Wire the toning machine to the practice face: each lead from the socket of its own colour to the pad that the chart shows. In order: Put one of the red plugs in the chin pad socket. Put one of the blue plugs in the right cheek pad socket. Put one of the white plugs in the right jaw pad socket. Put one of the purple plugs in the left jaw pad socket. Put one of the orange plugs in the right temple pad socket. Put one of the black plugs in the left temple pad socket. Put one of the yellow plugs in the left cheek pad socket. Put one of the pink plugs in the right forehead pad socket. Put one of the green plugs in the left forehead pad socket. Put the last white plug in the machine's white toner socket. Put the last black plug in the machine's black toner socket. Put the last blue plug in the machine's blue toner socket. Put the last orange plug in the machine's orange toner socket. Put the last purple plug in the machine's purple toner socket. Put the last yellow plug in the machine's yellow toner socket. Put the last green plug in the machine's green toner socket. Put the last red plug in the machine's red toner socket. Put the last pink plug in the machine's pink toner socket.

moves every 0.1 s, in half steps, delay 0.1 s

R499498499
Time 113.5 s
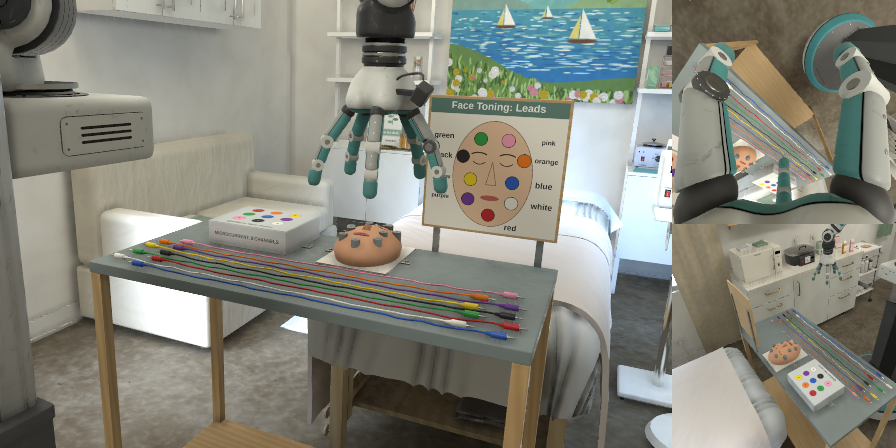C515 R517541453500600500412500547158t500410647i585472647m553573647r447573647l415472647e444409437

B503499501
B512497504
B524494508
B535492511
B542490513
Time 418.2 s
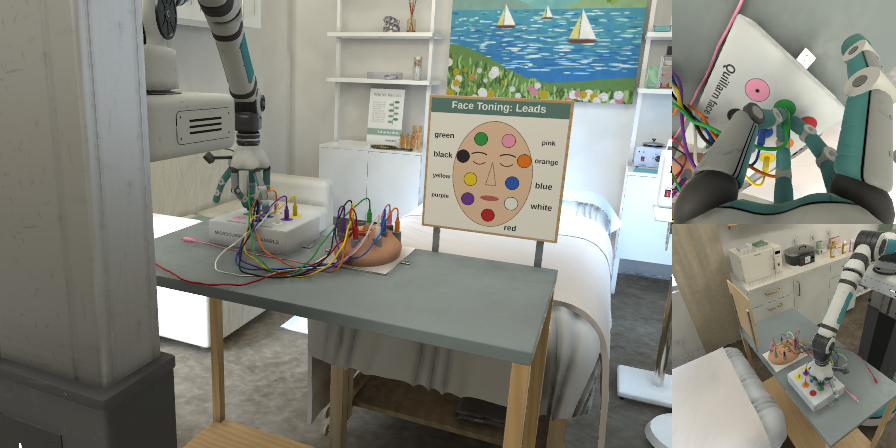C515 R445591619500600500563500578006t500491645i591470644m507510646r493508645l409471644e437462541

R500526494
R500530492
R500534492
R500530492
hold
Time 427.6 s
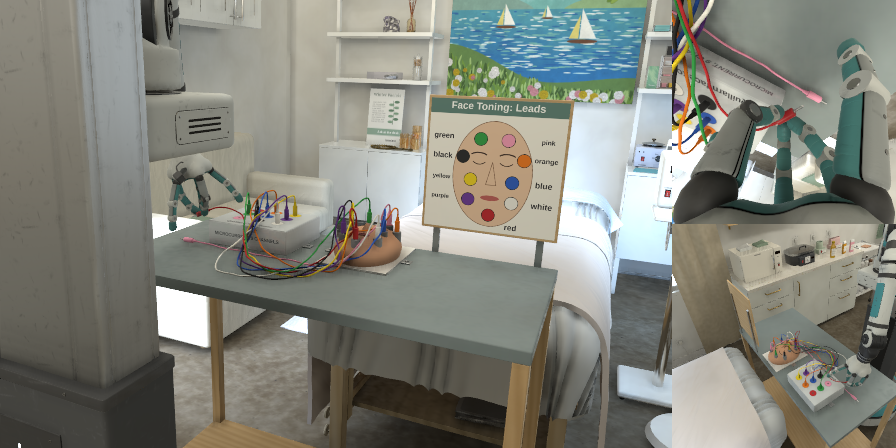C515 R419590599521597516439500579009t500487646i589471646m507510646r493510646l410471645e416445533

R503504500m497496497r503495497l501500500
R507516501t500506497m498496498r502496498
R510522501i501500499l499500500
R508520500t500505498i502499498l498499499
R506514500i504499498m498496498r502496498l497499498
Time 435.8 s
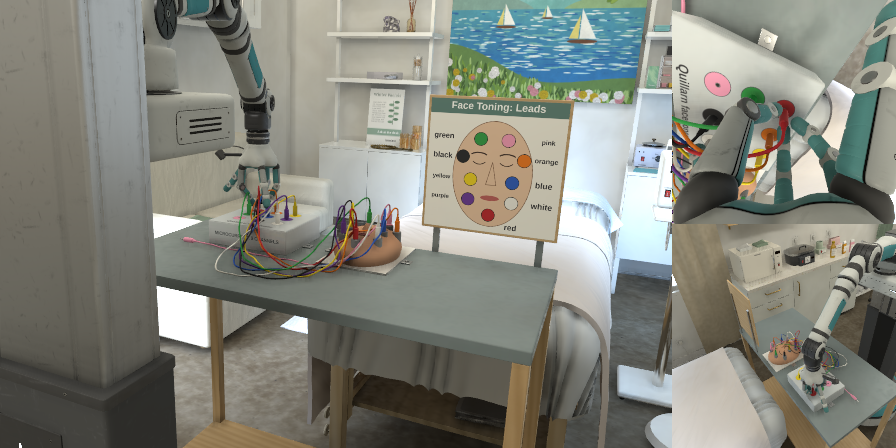C515 R449590629500600500581500559018t500483647i613463629m510514646r490513647l388464630e439472544

hold
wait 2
Rt500504499m498498500r502498500l499499499
Rt500506499m497496500r503496500
Rr503496500
Rt500505500m497496500r504496500l499500499
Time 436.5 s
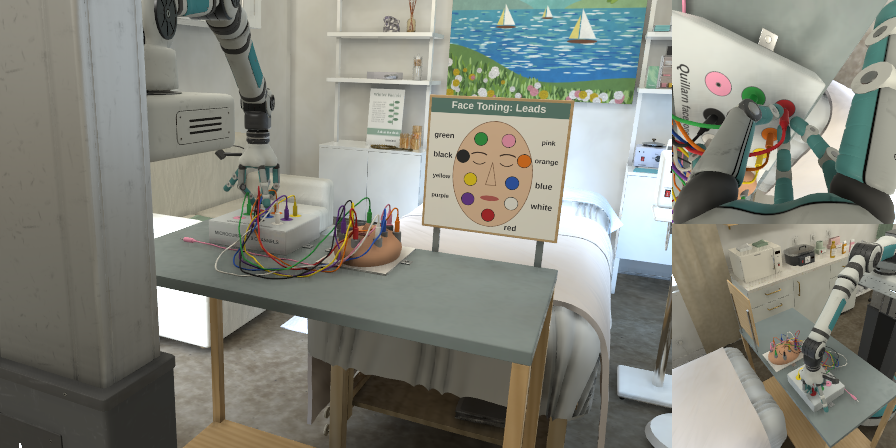C515 R450590629500600500581500559010t500487646i613463629m508511647r492511647l388463630e439471544

Rt500501500m499499500r501499500
Rt500506497i499501501m496495497r504495497l501500500
Rt500511494i496502504m493491494r507491494l503501503
Rt500515492i493502506m492488492r509488492l505502505
Rt500514492i494502505l506502505
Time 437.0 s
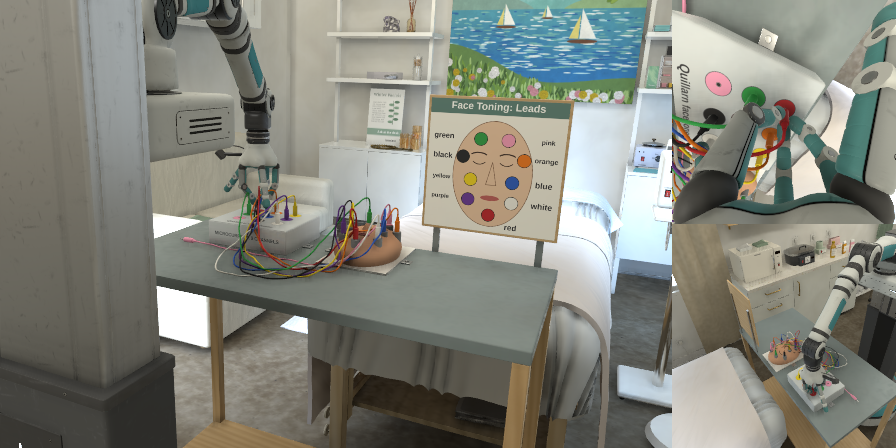C515 R450590629500600500581500559007t500489647i608465634m507510647r493509647l393465634e439472544

Ri494502505l506502505
Ri494502505l505502504
Ri494502505l504501503
hold
Rt500520486i499500501m488484488r512484487
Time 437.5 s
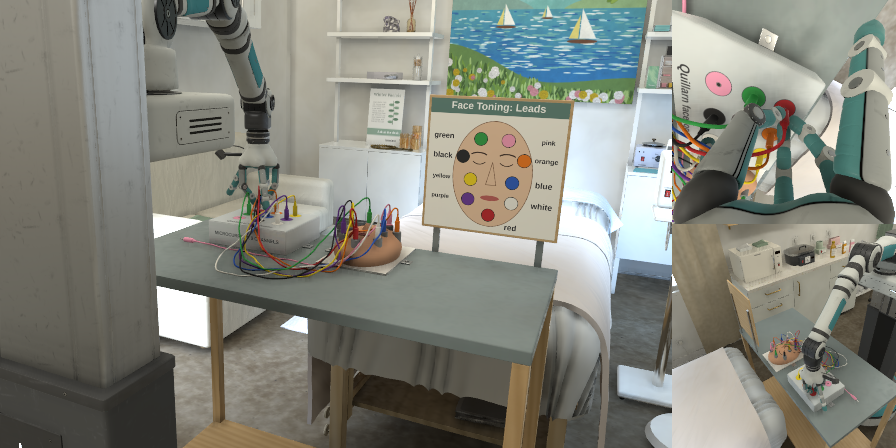C515 R450590629500600500581500559007t500489647i600467640m507510647r493509647l399467639e439472544

Rt500529477m483477480r517477479
Rt500530476m483476479r518476478
Ri499500500l501501501
R500500497
R501506496
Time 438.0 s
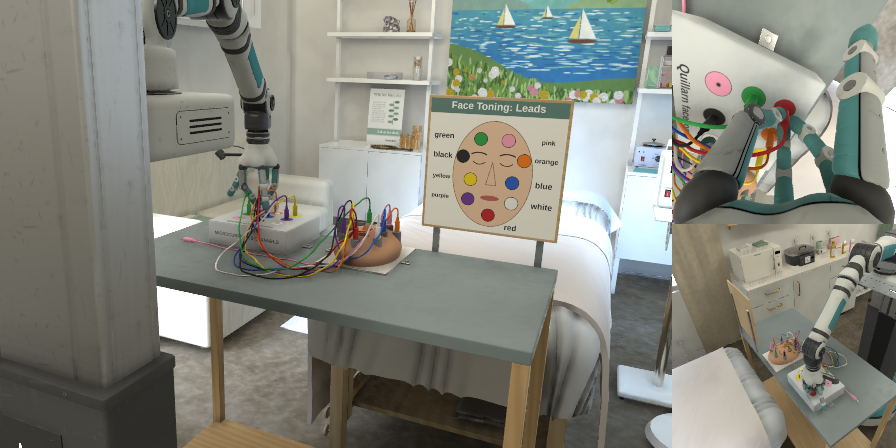C515 R450590629500600500581500559006t500490646i597468642m507509647r494509647l399467639e439472544

R500514494t500527479m484478481r516478481l501501501
R501524493t500529476m483476478r517476478
R500528492
R500528492
R500532492m483476479r517477479
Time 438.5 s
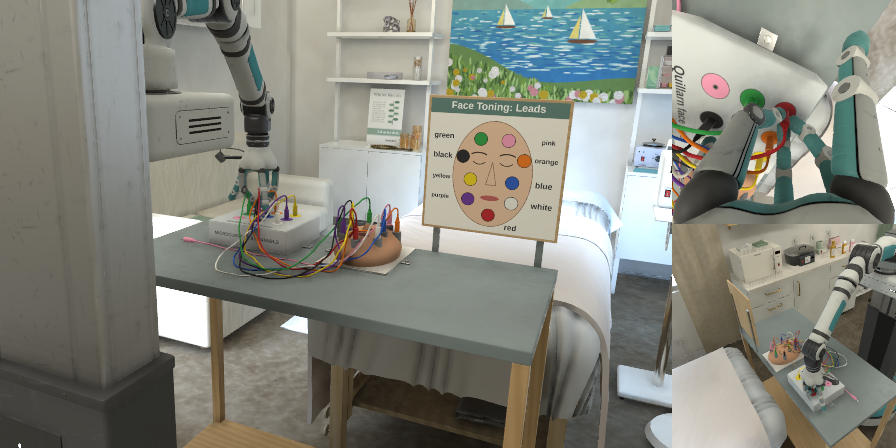C515 R450592629500600501581499559005t500490645i595469643m507509646r494508646l400468640e439473544

hold
hold
R500522492
R501514493
R501504496
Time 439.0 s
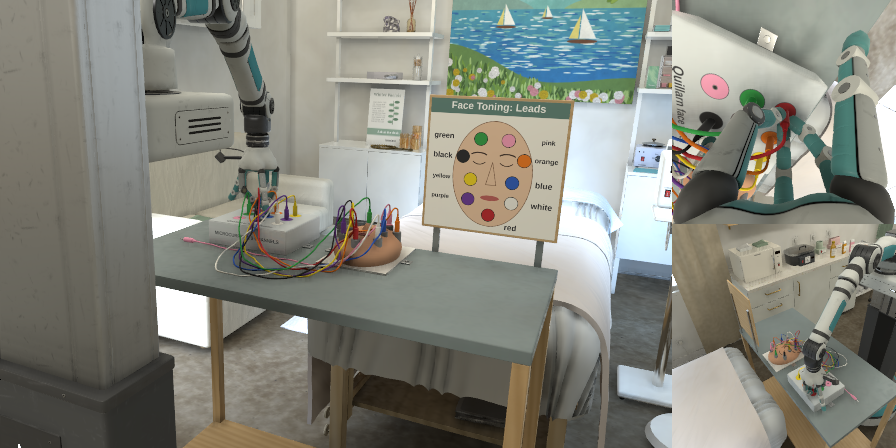C515 R449592629500600501581499559005t500490646i595469643m507509646r494508646l400468640e439473544

R501498496t500529478m483477480
R501496496t500521485i507498495m488483486r512484486l497499498
Rt500505495i513496491m497496495r503497495l496498497
Rt500493500i518494485m503505500r496506500l490496492
Rt500491501i515495488m504506501r495507501l491497492
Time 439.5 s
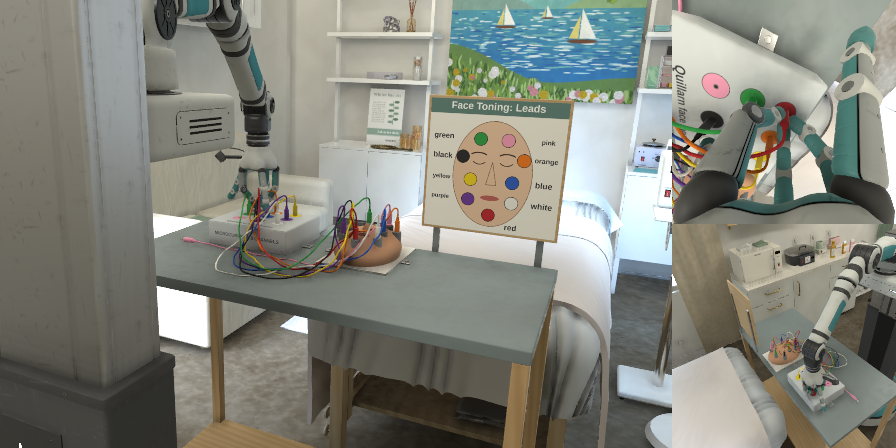C515 R450592629500600500581500559012t500486645i606465636m508512646r492511645l394466635e439473544

Rt500491501m504506501r495507501l491497492
Rt500496501i506498494m502503501r498504501l493497493
Ri503499497r500501500l496498496
Rt500501500l497499497
Rt500501500i503499497
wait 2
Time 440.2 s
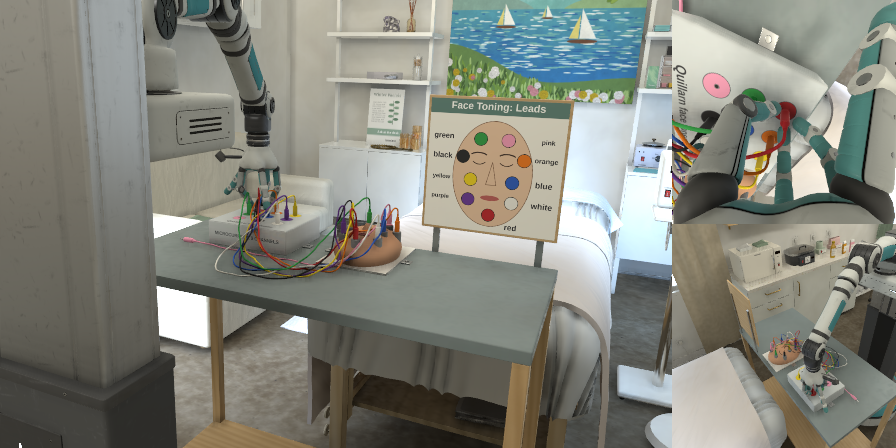C515 R450592629500600500581500559023t500481646i611463630m511516647r489516646l388464630e439472544

R500476497
R499450496
R493424490500496500500
R481416479500490500500
R451442456500474500500
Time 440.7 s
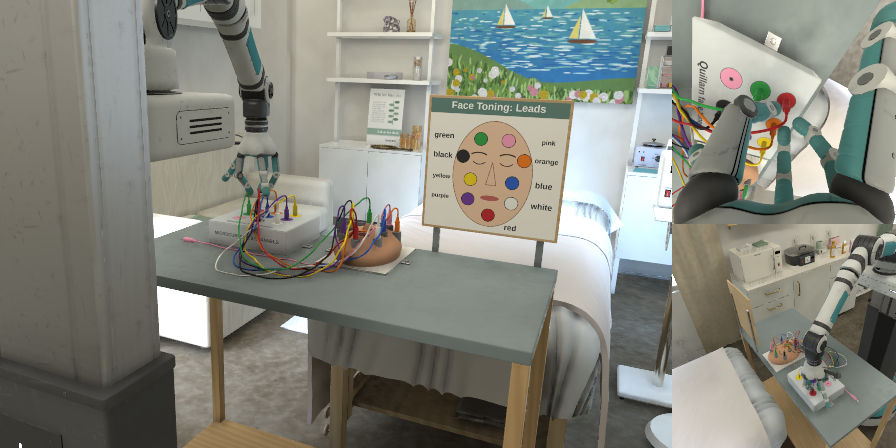C515 R447578627500600500579500562022t500481646i612463630m511516647r489516646l388464630e438460541

R421482432500460500500
R405516420500456500500
R404538418500456500500
R411558423499462501500
R422568431499470501500
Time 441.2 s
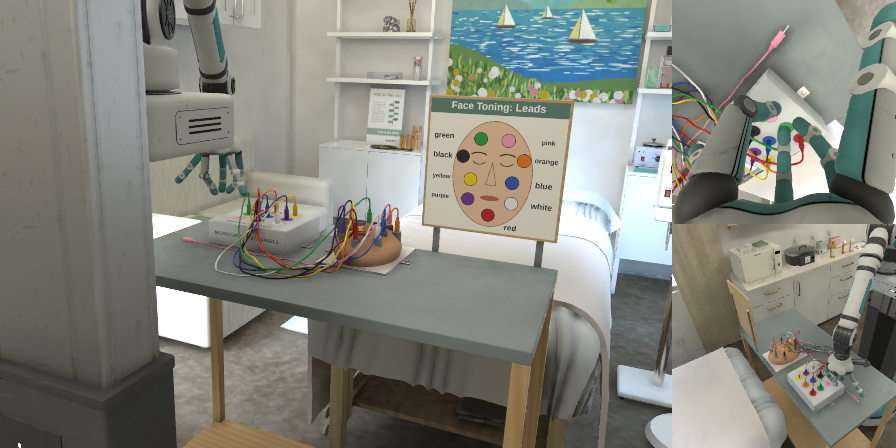C515 R421585606500600500548500588022t500481646i612463630m511516647r489516646l388464630e426447536

R444558449500482500500
R465540467500490500500
R486520483
hold
R501498499
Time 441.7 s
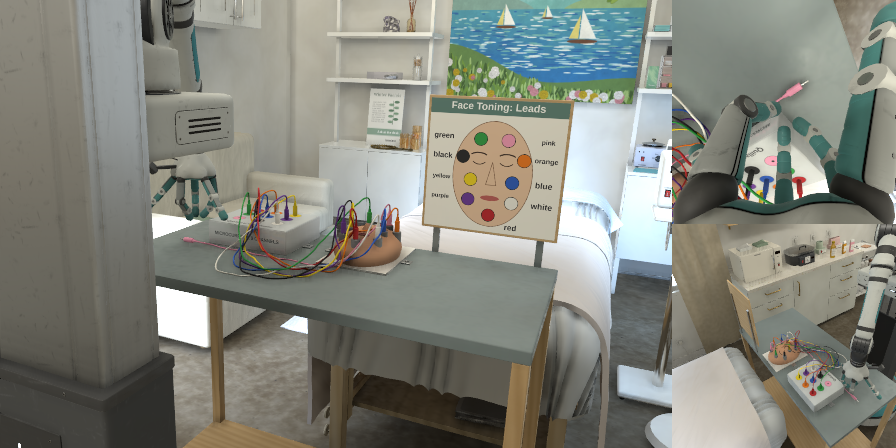C515 R415593600500600500541500591022t500481646i612463630m511516647r489515646l388464630e421450537

hold
R500500497
R496512499500496500500
R492526503500494500500
R486542506500492500500
R483552506500490500500
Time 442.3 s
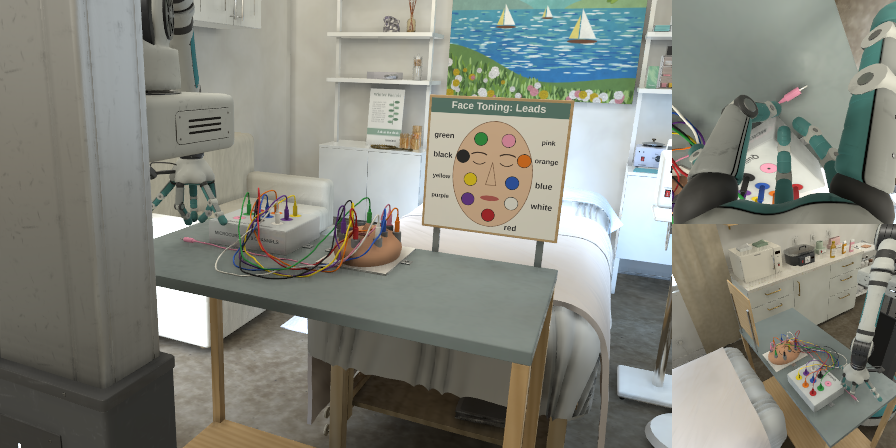C515 R413599601500600500538500593022t500481646i612463630m511516647r489515646l388464630e420455539

R489550503
R494540500
R500526497501498501500
R501516496
R501506499
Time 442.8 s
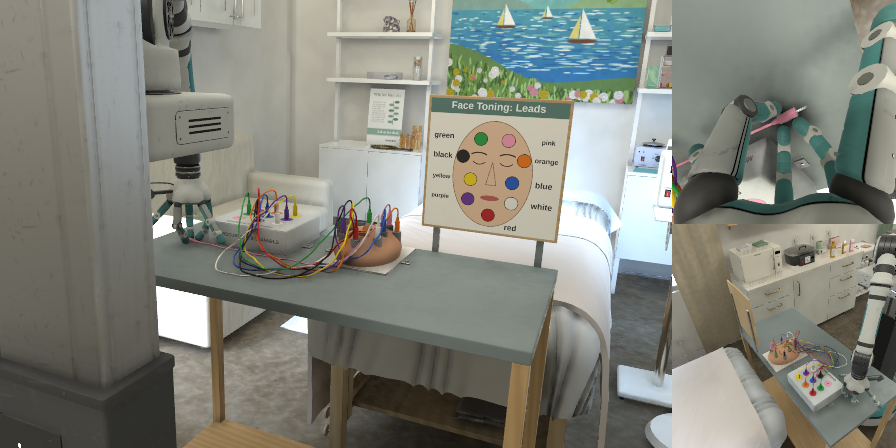C515 R411609602500600500534500594022t500481646i612463630m511515646r489515646l388464630e419464542

hold
hold
Rt500501500i501500499m499499500r501499500l499500499
Rt500504500m497496500r503496500
hold
Rt500504500m497496500r503496500
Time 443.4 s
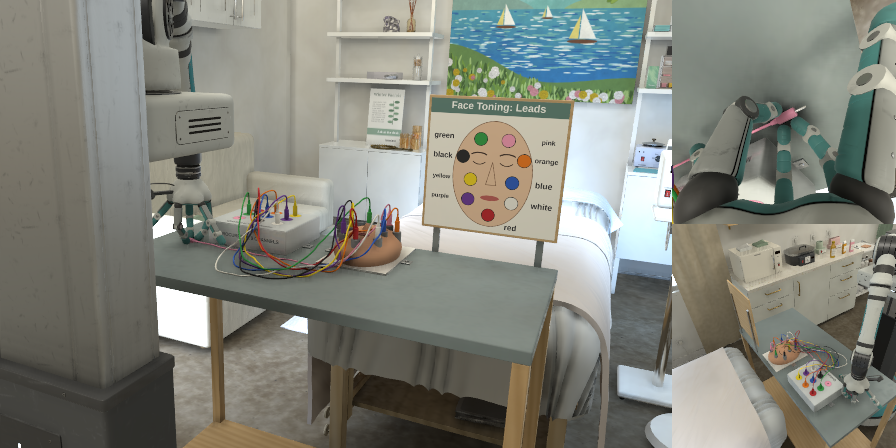C515 R411609602500600500534500594014t500485646i611464631m509512646r491512646l389464631e419464542

Rt500504500m497496500r503496500l498499498
Rt500504500m497496500r503496500
Rt500499500m501500500r503496500
Rt500502499m499498499r501498499
Rt500506497i501500499m497496497r502497497l501500501
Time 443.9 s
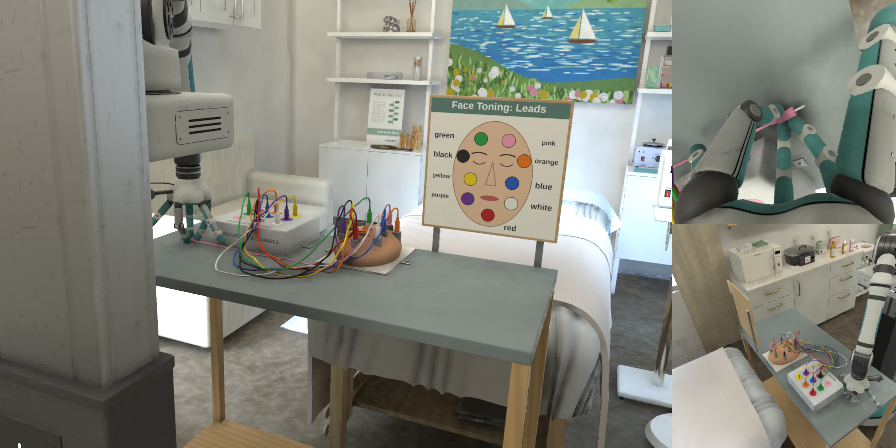C515 R411609602500600500534500594010t500485647i610464631m508510647r493509647l388464630e419464542

Rt500509496i497501503m495494497r502496497l505502504
Ri494502505m496495496r503496497l508502507
Rt500506497i493502505r503495497l506502505
Ri494502505l506502505
Ri494502504m496494497l506502504
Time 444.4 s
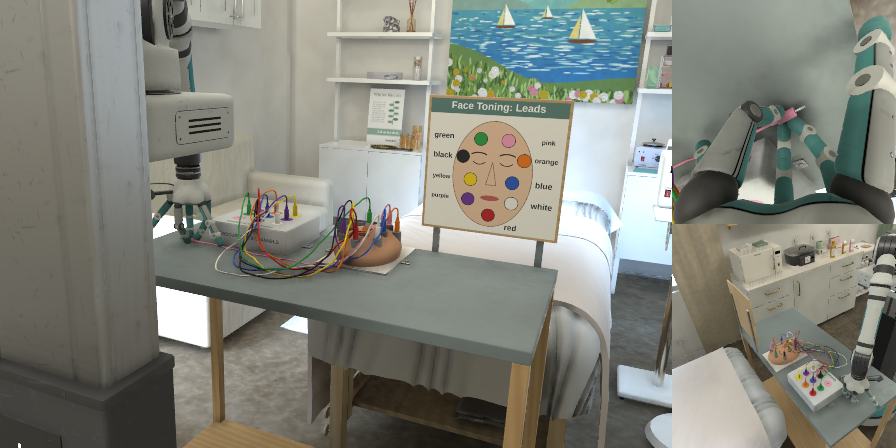C515 R411609602500600500534500594009t500487646i603467638m507510646r493510646l397467638e419464542

Ri494502504
Rt500507497i496501503r504495497l502501501
R501496496t500507496i496501502r504494496l505502503
R503486494i497501501m496493496l506502504
R501462496500498500500i499500500l506502503
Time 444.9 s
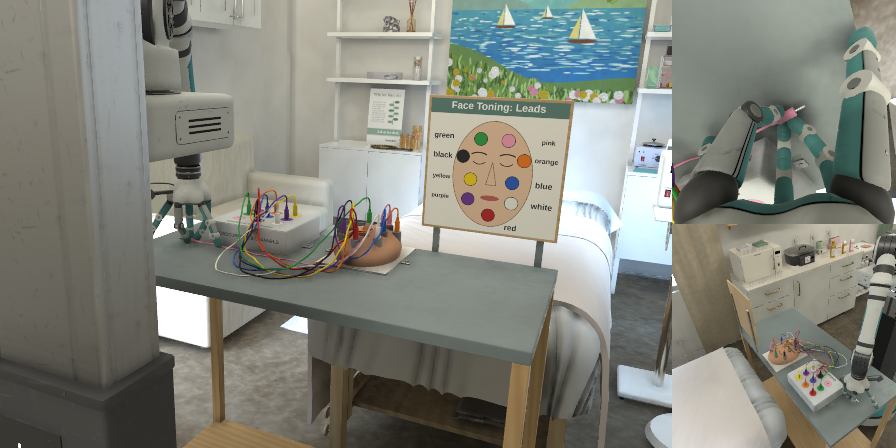C515 R411608602500600500534500594009t500487646i595469642m507510647r493510646l403469642e419463541

R503438497500492497500i497501502l504501502
R508422494500470492500i495502502
R513416493497446486500t500508496i496501502l503501501
R517416491498430482500
R520420491501422479500i498501501l503501501
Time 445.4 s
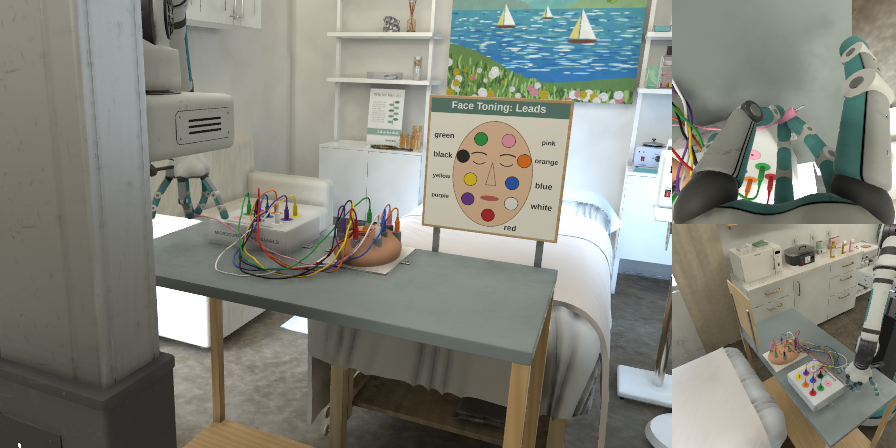C515 R414586601511599502491499600008t500487647i591470644m507510647r493509646l410471644e418448535

R520424488504420479500
R518432490505426480500
R515464490504442484500
R513500493504458490500
R507542496503476494500
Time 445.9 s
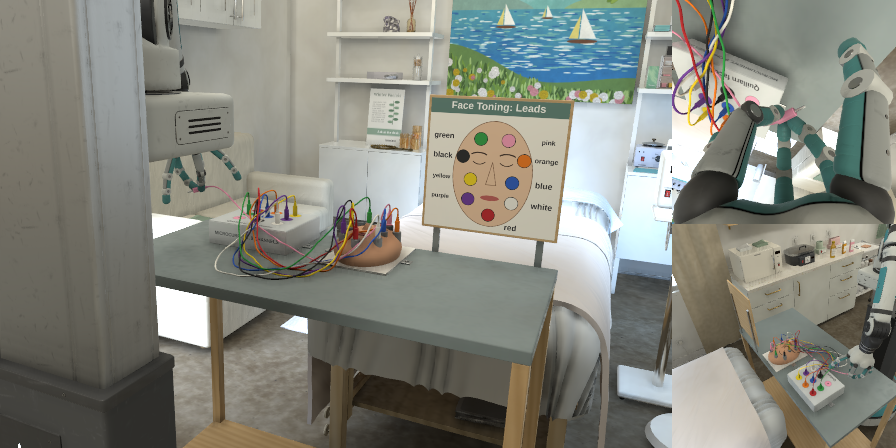C515 R419578599520597515440500580008t500487647i589471645m507510647r493509646l411471645e417436527

R504568499
R503566497
R501546496
R501522496
hold
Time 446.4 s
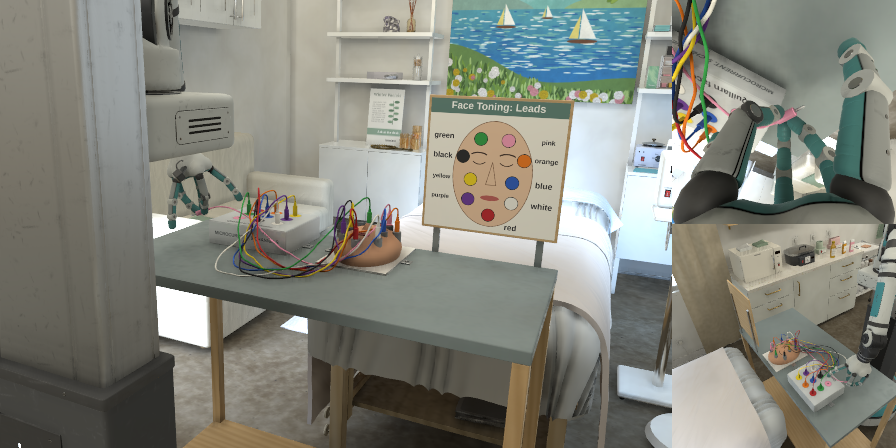C515 R419591599521597515439500579008t500487647i589471645m507510647r493509646l411471645e416445533

hold
hold
R504508501t500507496m496494496r503496497
R509520503
R509522503t500506497m497495497r502497498
R506518500t500505497i501499499l498499500
